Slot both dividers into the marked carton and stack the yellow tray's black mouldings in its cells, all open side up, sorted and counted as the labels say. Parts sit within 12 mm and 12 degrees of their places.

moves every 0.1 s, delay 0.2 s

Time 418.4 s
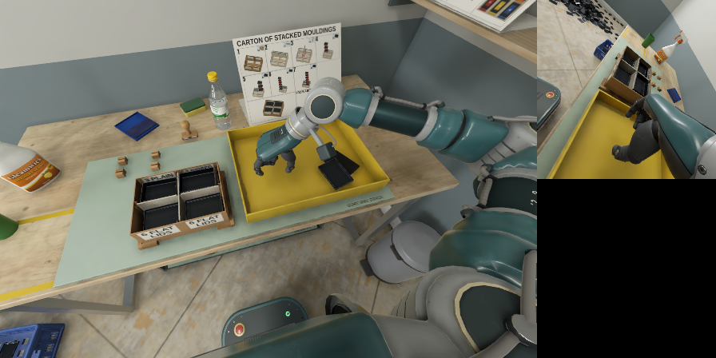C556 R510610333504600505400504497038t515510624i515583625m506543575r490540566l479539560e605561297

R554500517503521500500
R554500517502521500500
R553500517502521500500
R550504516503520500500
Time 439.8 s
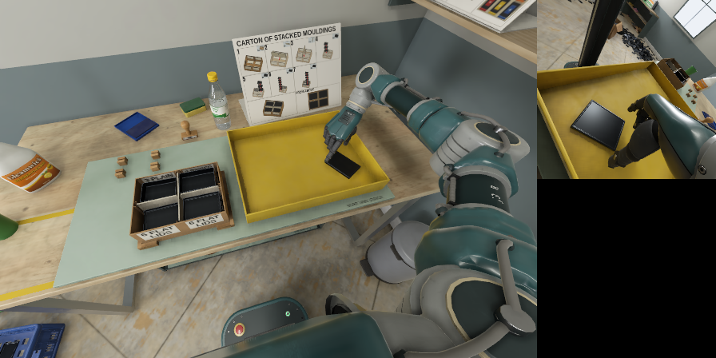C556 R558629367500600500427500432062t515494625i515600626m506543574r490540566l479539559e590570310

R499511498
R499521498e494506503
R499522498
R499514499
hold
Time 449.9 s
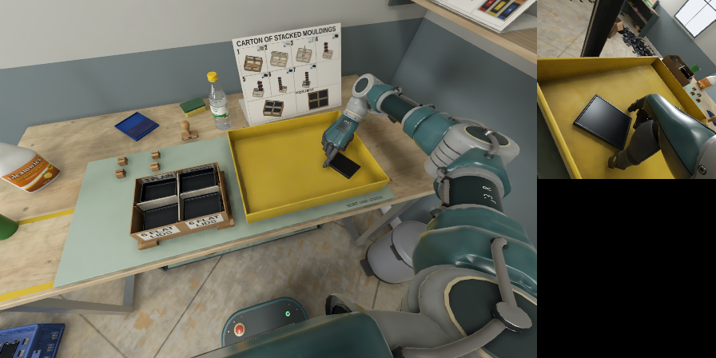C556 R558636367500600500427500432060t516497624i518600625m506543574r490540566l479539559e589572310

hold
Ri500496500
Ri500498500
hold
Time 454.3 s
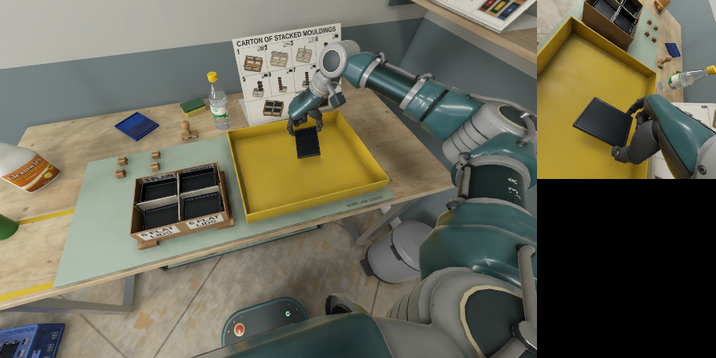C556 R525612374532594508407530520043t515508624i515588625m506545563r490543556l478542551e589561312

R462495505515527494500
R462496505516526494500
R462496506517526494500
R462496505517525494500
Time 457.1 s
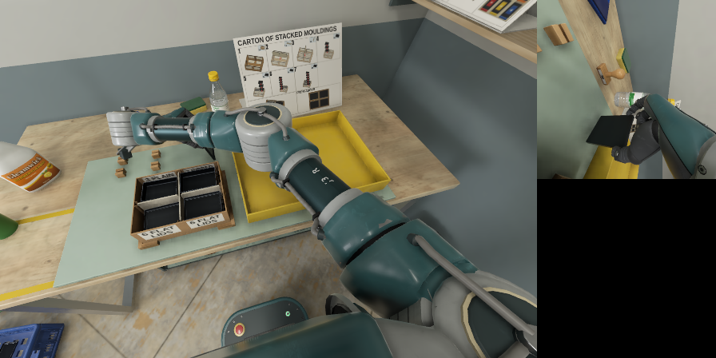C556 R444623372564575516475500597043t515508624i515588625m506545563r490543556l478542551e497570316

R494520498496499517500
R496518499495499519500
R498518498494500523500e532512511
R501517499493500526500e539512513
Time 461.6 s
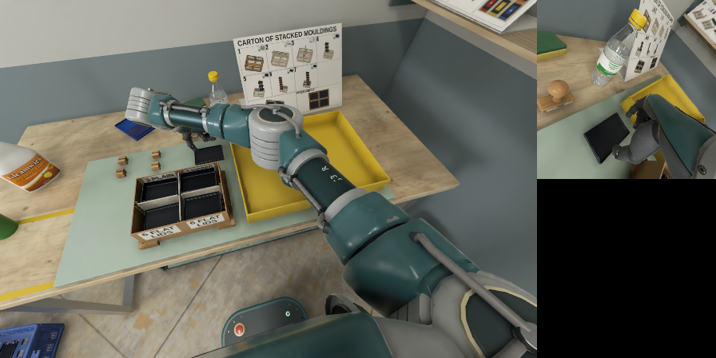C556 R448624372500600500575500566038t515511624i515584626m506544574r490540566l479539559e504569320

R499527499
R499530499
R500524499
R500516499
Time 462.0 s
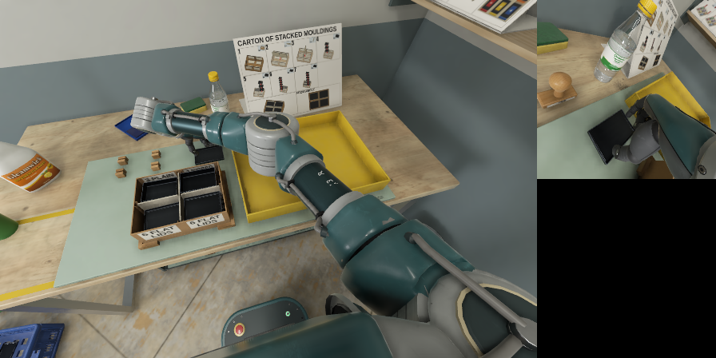C556 R448633373500600500575500566038t515511624i515584626m506544574r490540566l479539559e501573318

R500508499
hold
hold
Rt499491500i503508500
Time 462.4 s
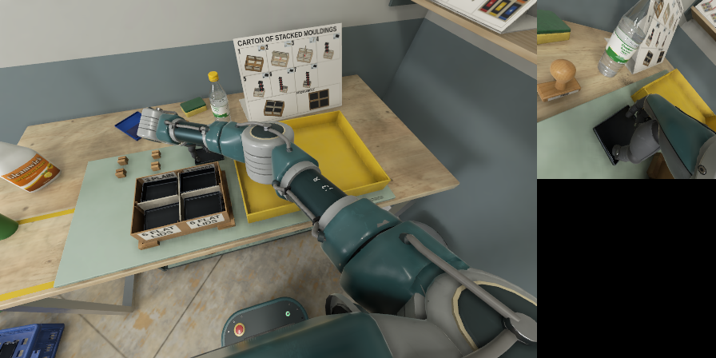C556 R448638373500600500575500566038t515511624i515584626m506544574r490540566l479539559e501576317

Rt499492501
Rt499493501i503508500
R500501498500500500500t499495500i504508499
R500501498t498493499
Rt498490499i503505499
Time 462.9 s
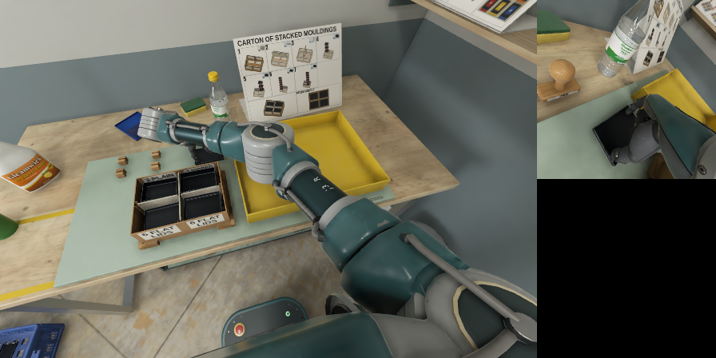C556 R448638373500600500575500566049t514504625i518592626m506544574r490540566l479539559e501576317

Rt497490499
Rt498489498i501502500
Rt498484496
Rt499487497
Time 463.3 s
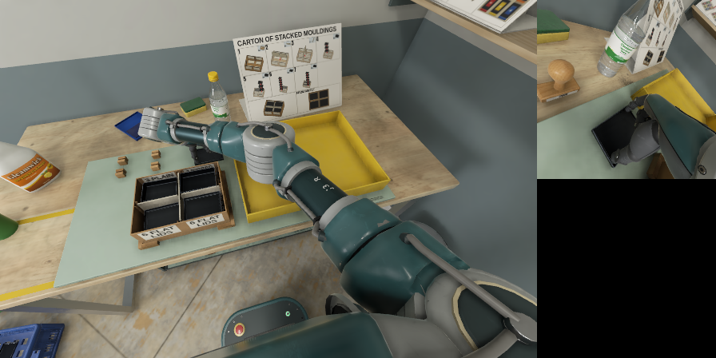C556 R448638373500600500575500566054t512501626i521596625m506544574r490540566l479539559e501576317

Rt500489497i501505499
Rt502493498i501508499
Rt503497499
Rt502498499i500504500
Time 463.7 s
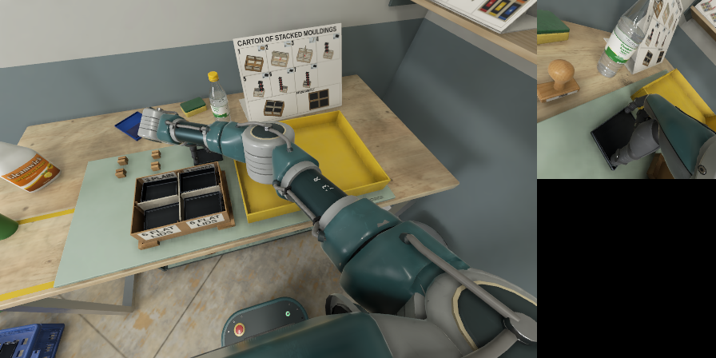C556 R448638373500600500575499566055t512498625i521593626m506544574r490540566l479539559e501576317

Ri500508498
Rt502495498i500508498
Rt502492498
Rt502487498i500508498
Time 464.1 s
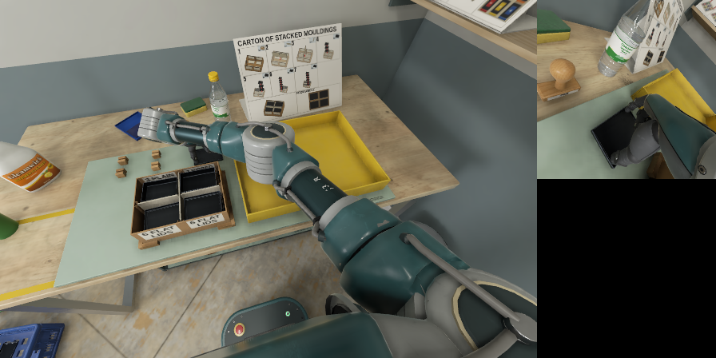C556 R448638373500600500575500566054t512500625i521595626m506544574r490540566l479539559e501576317

Rt502487498
Rt502486497
hold
hold
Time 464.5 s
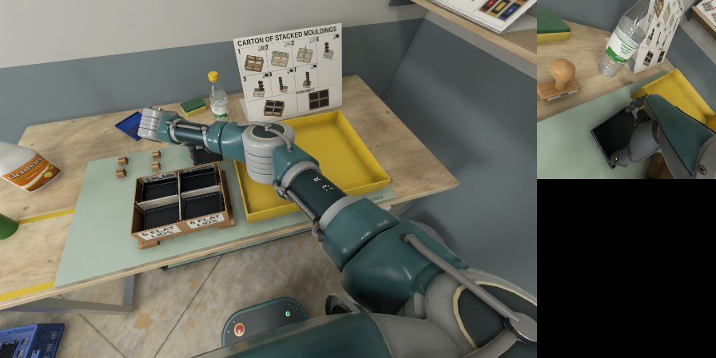C556 R448638373500600500575500566055t513498624i521594626m506544574r490540566l479539559e501576317

hold
R500497498
R500494498
R500494499
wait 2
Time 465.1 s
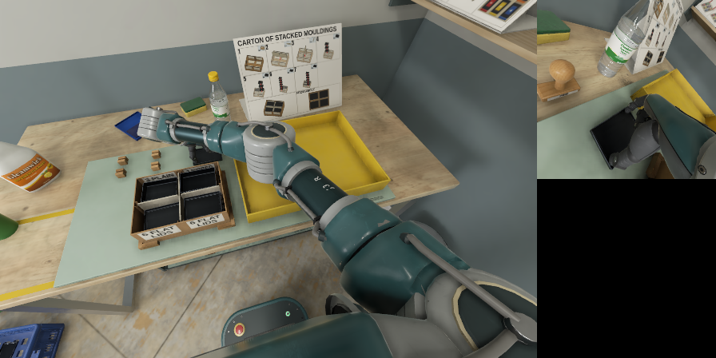C556 R448637373500600500575500566058t515496624i520594626m506544574r490540566l479539559e501575317

hold
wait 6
R501483499500493500500
R501467499500485500500
R501459500500475500500e533479519
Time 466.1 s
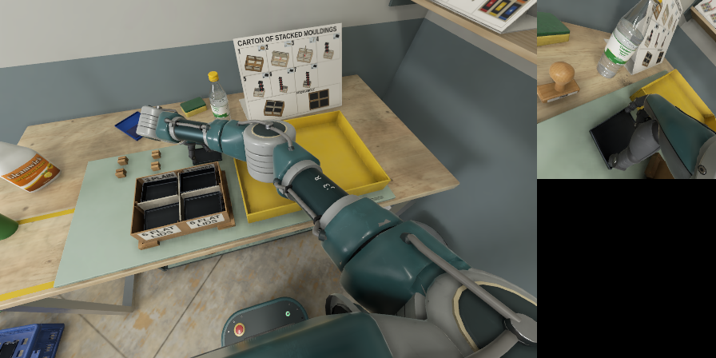C556 R448636373500600500575500567058t515496624i520594626m506544574r490540566l479539559e503574318

R500463499500468500500e537479518
R500466499500464500500e538477517
R500468497499463500500e539482513
R498472492499463500500e536485510
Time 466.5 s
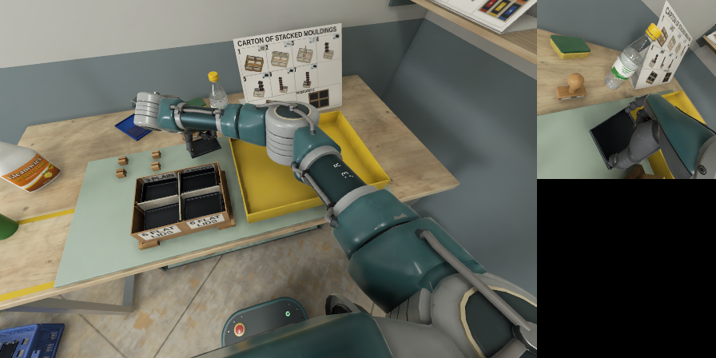C556 R448621373500600500545500589058t515496624i520594626m506544574r490540566l479539559e517566325

R495478486500463500500e533490507
R493487479500463500500e529493505
R491492473500463500500
R490497469499463500500
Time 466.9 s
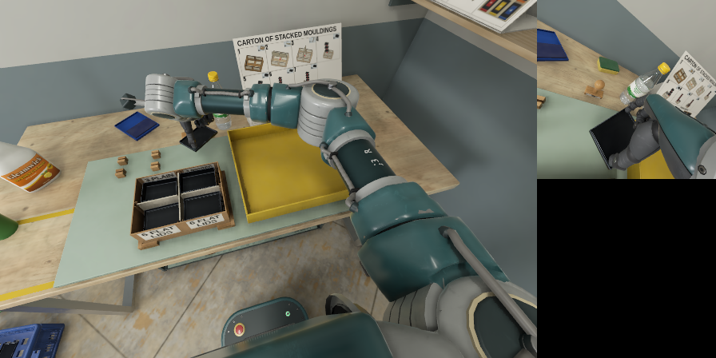C556 R447611369500600500495500600058t515496624i520594626m506544574r490540566l479539559e531561329

R490499466499463500500
R490500466500463500500
R489500466500463500500
R489500466499463500500e508499500
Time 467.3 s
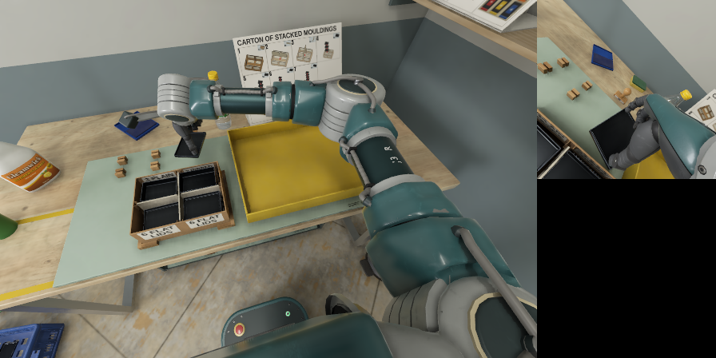C556 R443609356500600500446500584058t515496624i520594626m506544574r490540566l479539559e539561329

R489500466499463500500
R489500465500463500500
R489501465500463500500
R489500466499463500500
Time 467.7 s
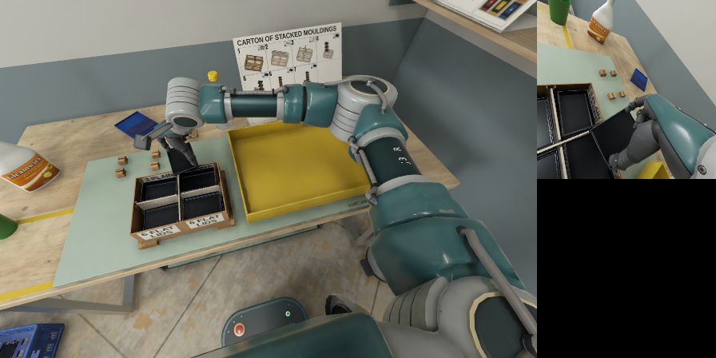C556 R439609343500600500411500546058t515496624i520594626m506544574r490540566l479539559e542561329

R489500466499463499500
R489500465499463499500
R489501465500462500500
R489500466500462500500
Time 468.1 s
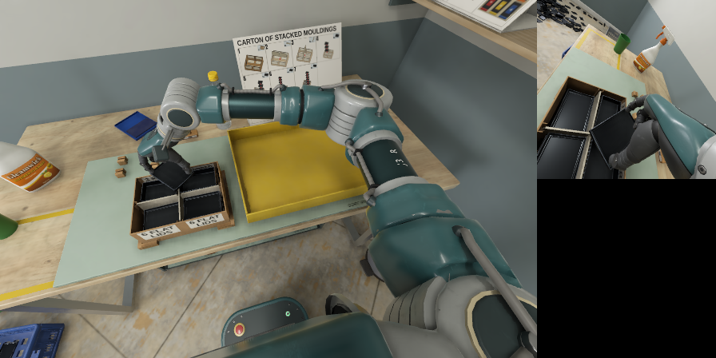C556 R434609328501600500400501490058t515496624i520594626m506544574r490540566l479539559e538564329

R490502466500463500500
R490507469500464499500
R492512474500466499500e470510493
R495510485500478500500e480506495
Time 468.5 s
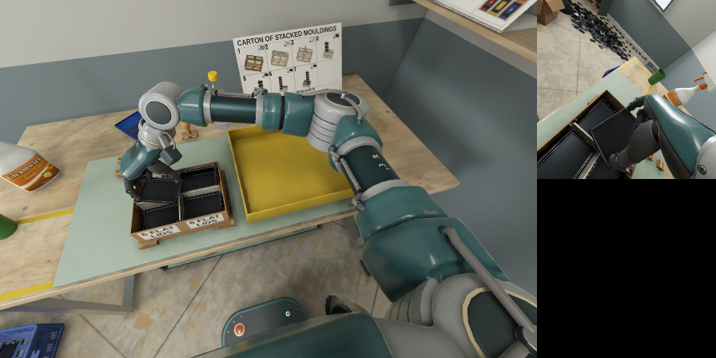C556 R430610315500600500419500442058t515496624i520594626m506544574r490540566l479539559e528569327

hold
R501501499500499500500
hold
hold
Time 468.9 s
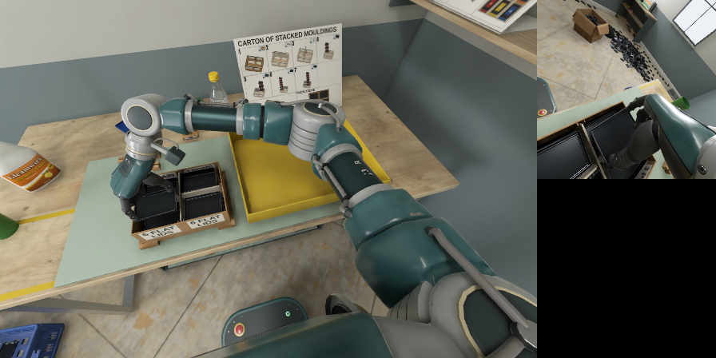C556 R429613312500600500431500427058t515496624i520594626m506544574r490540566l479539559e523570326

R499505493500503500500
R500509488500506500500
R501508489500505500500
hold
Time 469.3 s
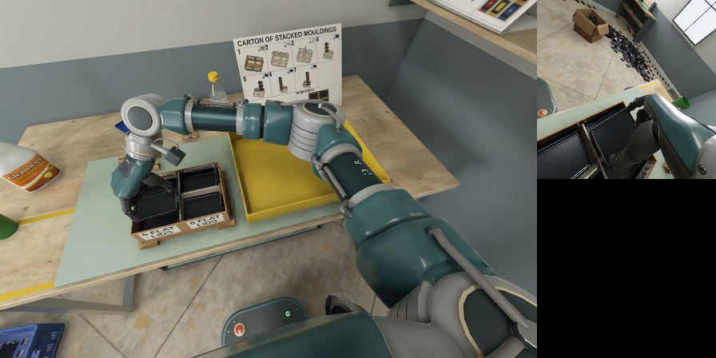C556 R429615310500600500430500429058t515496624i520594626m506544574r490540566l479539559e524572326

hold
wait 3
R499500500
hold
hold
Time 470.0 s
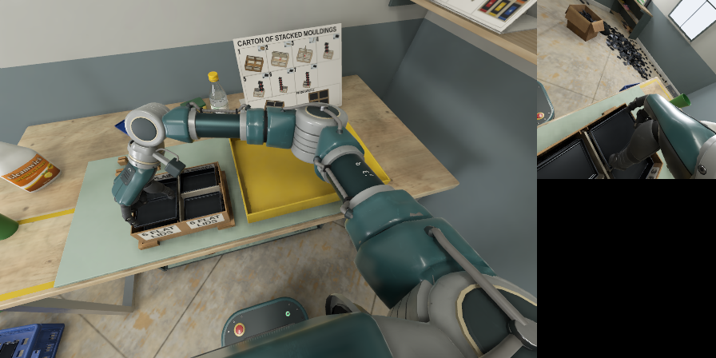C556 R429616309500600500427500431058t515496624i520594626m506544574r490540566l479539559e524572326

hold
R499506498503500501500
R499513498506499501500
R500519498505499501500
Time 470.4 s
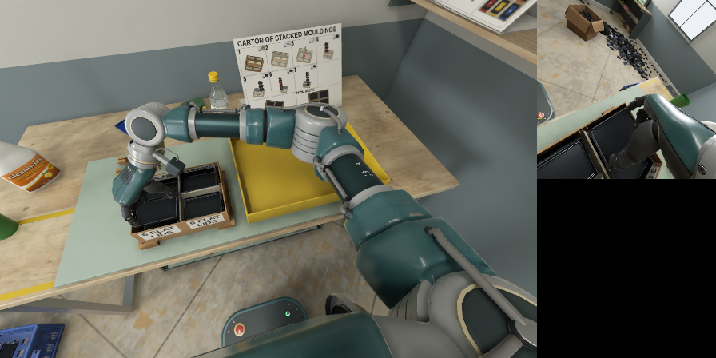C556 R429618309499600502427501431058t515496624i520594626m506544574r490540566l479539559e524572326

R500520498
R500517499
R500511499
hold
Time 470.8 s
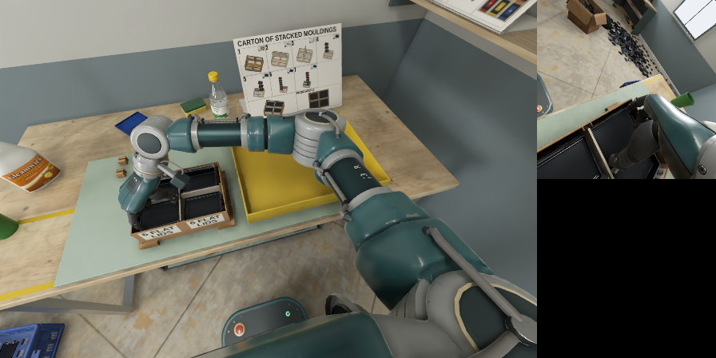C556 R429624309498600505428502431058t515496624i520594626m506544574r490540566l479539559e525576325

R500505499t499503501i501504500
Rt497503501
Rt496503500i503506499
Rt496500499i503508498
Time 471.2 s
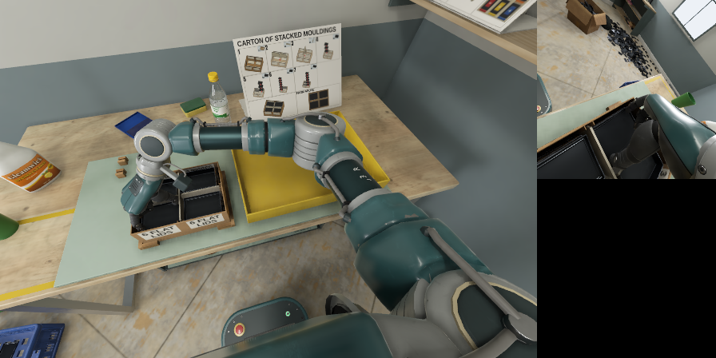C556 R429625309498600505428502431055t514499625i520595626m506544574r490540566l479539559e525576325

Rt501502499i494494499
R499500498t502508500i494488500
Rt502506501i495491501
R500499499t502522499i500477500m500500498r500501498l500500498
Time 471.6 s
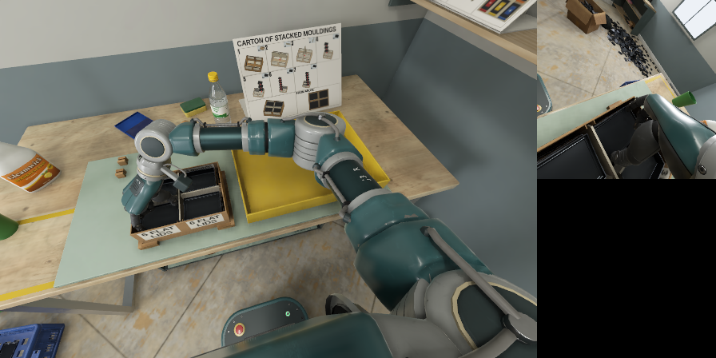C556 R429625309498600505428502431050t514503624i517592625m506544574r490540566l479539559e525576325

R500495500t502535495i502466495m500500497r500500497l500500497
R500489500t502536492i503463492m500500497r500500497l501500497e499489503
R499477499500501500500t500491500i499509500m500500502r500500502l500500502e499484504
R500463498500502500500t499475504i498525504m500500502r500500502l500500502
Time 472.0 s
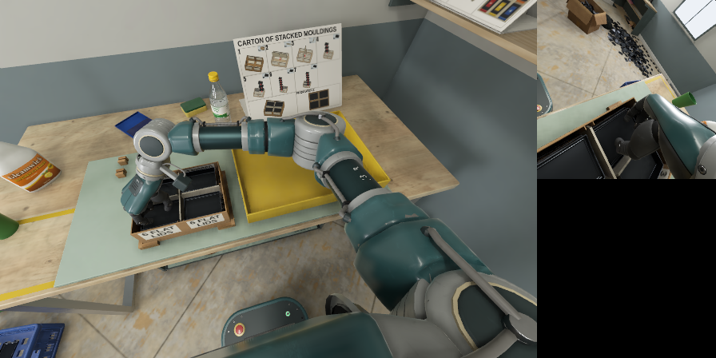C556 R429623309498600505428503431000t516536621i517558622m506544571r490540563l479539557e525575325

R505455502500504500500t499473504m500500502
R515456507499506500500m500500501r500500501l500500501
R528467514498507500500i500503500
R541483520498508500500e544493504
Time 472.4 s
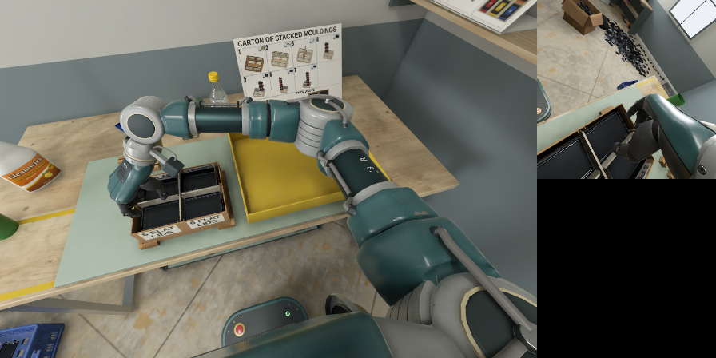C556 R431608310498600505424502435036t515512624i515582626m506544573r490540565l479539559e528567328

R549495524499508499500e551496502
R551500525499507499500e552500498
R550501524499507499500e551504494
R549500524498507499500e550503491
